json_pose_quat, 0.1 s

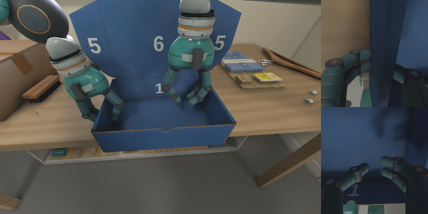R 451 -62 835, 1 -1 -100, 9 -100 1, 19, tips 0 -18 143, 12 18 145, -12 18 145. L 434 139 779, 1 -21 -98, 6 -98 21, 4, tips 0 9 142, 12 -12 145, -12 -12 145. Base. Head 0 42. Camera 191 0 1038, 74 0 -67, 0 -100 0
{"right": {"position": [0.451, -0.062, 0.835], "rotation": [0.004, 0.999, 0.044, 0.003], "gripper": 0.019, "thumb": [0.000, -0.018, 0.143], "index": [0.012, 0.018, 0.145], "middle": [-0.012, 0.018, 0.145]}, "left": {"position": [0.434, 0.139, 0.779], "rotation": [0.105, 0.994, 0.029, 0.003], "gripper": 0.004, "thumb": [0.000, 0.009, 0.142], "index": [0.012, -0.012, 0.145], "middle": [-0.012, -0.012, 0.145]}, "base": [0.000, 0.000, 0.000], "head": [0.000, 0.733]}

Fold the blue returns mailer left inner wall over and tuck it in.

{"right": {"position": [0.451, -0.061, 0.863], "rotation": [-0.001, 0.999, 0.044, 0.004], "gripper": 0.022, "thumb": [0.000, -0.019, 0.146], "index": [0.012, 0.017, 0.147], "middle": [-0.012, 0.017, 0.147]}, "left": {"position": [0.434, 0.139, 0.776], "rotation": [0.039, 0.999, 0.030, 0.001], "gripper": 0.000, "thumb": [0.000, -0.012, 0.131], "index": [0.012, 0.007, 0.137], "middle": [-0.012, 0.006, 0.137]}}
